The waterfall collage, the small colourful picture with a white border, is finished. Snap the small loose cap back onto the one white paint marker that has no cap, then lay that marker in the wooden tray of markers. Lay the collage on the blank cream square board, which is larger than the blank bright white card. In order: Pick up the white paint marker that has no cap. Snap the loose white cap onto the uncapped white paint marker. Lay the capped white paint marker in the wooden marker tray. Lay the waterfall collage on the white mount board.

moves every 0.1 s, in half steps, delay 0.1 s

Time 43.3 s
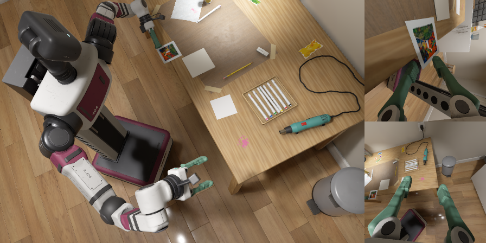C570 R498739295566561543519541411060e424751266 L438846474537557426525418449035e391776478

L506494489
L503474494
L501466496
L501466496500500500485
L504466493
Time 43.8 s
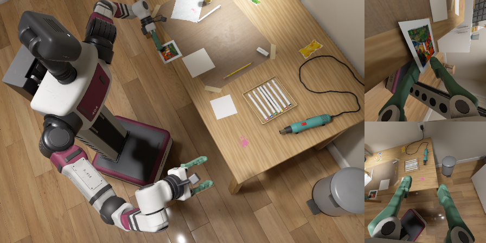C570 R498739295566561543520541411060e424751266 L440841472536557426525418449018e386770481

L504468490
L504474490
L504482493
L501490496
hold
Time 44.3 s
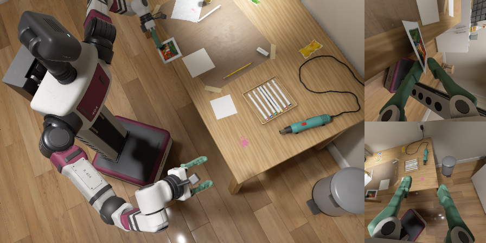C570 R498739295566561543520541411060e424751266 L441835469536557427525418449012e384764483

hold
L500500500500500500488
hold
hold
hold
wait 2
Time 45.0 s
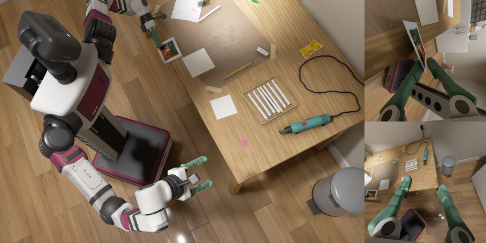C570 R498739295566561543519541411060e424751266 L441834469536557427525418449003e384764483

hold
hold
L525472489
L552446476
L569454467
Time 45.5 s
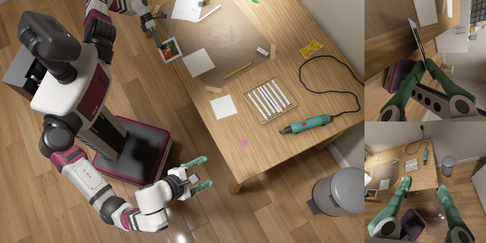C570 R498739295566561543520541411060e424751266 L443832468536557427525418449002e384762484

L579474460499498499500
L587490457
L590502457
L587506460500498500500
L580504461
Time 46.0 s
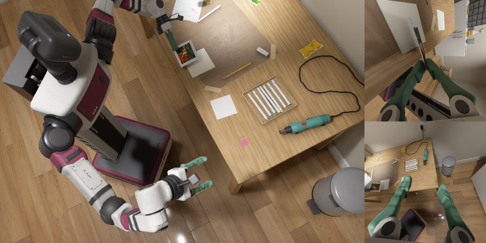C570 R498739295566561542519541411060e424751266 L467826456537557426525418449002e398766485

L562502471
L539502483
L517500491
hold
hold
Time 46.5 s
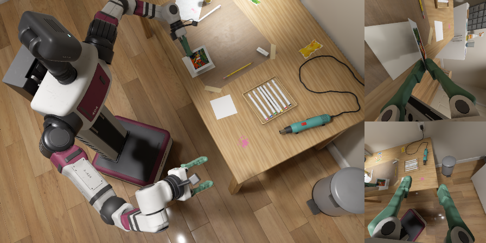C570 R498739295566561543519541411060e424751266 L480827450537557427526418449002e405771483

hold
L500514500
L500528500
L500526500
L500518500500500500540
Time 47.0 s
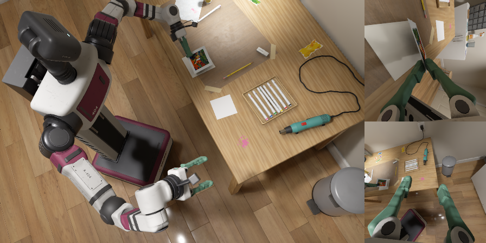C570 R498739295566561543520541411060e424751266 L479829450537557427526418449002e405773481

L499510499500500500540
L499502499500500500540
L499500501501500501540
L499500501501500501540
L500500500500500500540
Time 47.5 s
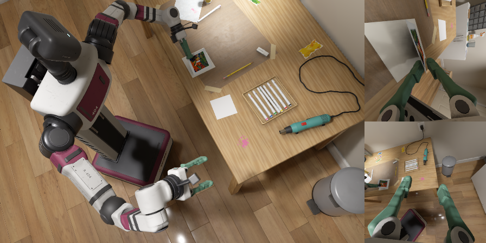C570 R498739295566561543520541411060e424751266 L479832451537557427526418449016e406775480

L500500500500500500540
L500500500500500500540
L500500500501500499540
L500500500500500500540
L500498500500500500540
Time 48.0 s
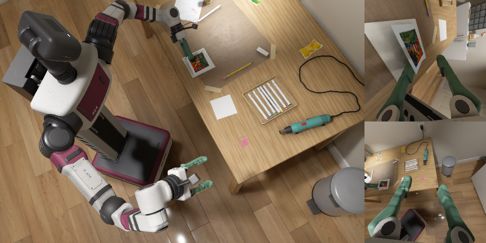C570 R498739295566561543519541411060e424751266 L479832451537557427526418449056e406775480

L500498500500500500535
L500500500
hold
hold
hold
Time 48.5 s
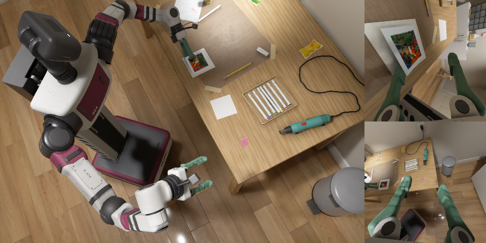C570 R498739295566561543519541411060e424751266 L479832451537557427526418449100e406775480

hold
hold
L501508496513500507500
L503514491526500514500
L504516493530500515500
L503516494530500515500
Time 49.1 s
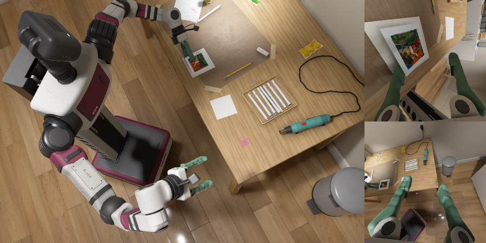C570 R498739295566561543519541411060e424751266 L480835449532570437532429437100e407773482

L501514496528500514500
L500510503524500513500
L496502510516500507500
L490492518507500504500
L483472528
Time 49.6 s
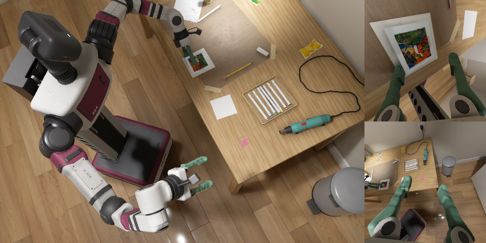C570 R498739295566561543519541411060e424751266 L479836451525583451538445426100e410768484

L480450537
L478432543
L476424541
L482434533
L487454524
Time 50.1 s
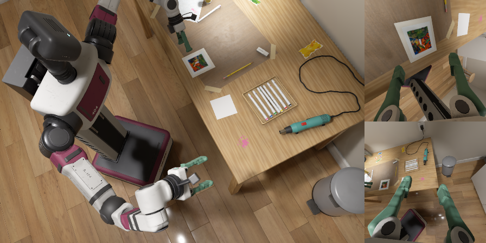C570 R498739295566561543520541411060e424751266 L474819461525584451539445426100e410741492

L493476513
hold
L501500501
hold
hold
